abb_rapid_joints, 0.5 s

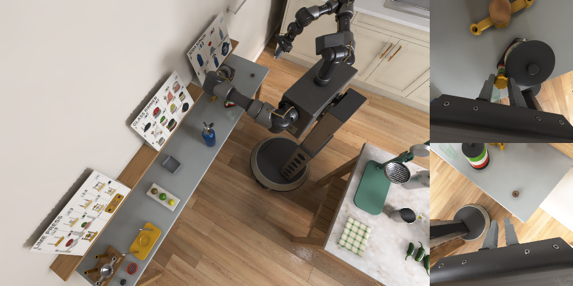R joints 109 57 -110 128 -56 4 -85, 459 -252 1044, 17 38 -91, 91 -41 0, 15. L joints 101 17 -128 97 -55 7 -37, 530 175 911, 0 0 -100, -42 -91 0, 29. Torso joints 786. Base. Camera -133 793 2250, 32 -22 -92, -69 -72 -7
T_ROB_R: MoveAbsJ [109.5,57.1,-110.5,127.7,-55.5,3.9,-84.7], vmax, fine, tool0;
T_ROB_R: g_MoveTo 15.0;
T_ROB_L: MoveAbsJ [101.4,16.9,-127.9,96.7,-54.8,7.0,-36.6], vmax, fine, tool0;
T_ROB_L: g_MoveTo 29.0;
Set_torso [786.5];
Set_base [0.0,0.0,0.0];

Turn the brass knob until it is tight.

T_ROB_R: MoveAbsJ [108.4,57.5,-108.4,127.7,-56.8,4.1,-84.7], vmax, fine, tool0;
T_ROB_L: MoveAbsJ [102.0,17.2,-128.5,97.7,-53.5,6.9,-107.8], vmax, fine, tool0;
T_ROB_L: g_MoveTo 1.1;
Set_torso [784.7];
Set_base [-0.2,0.0,0.0];
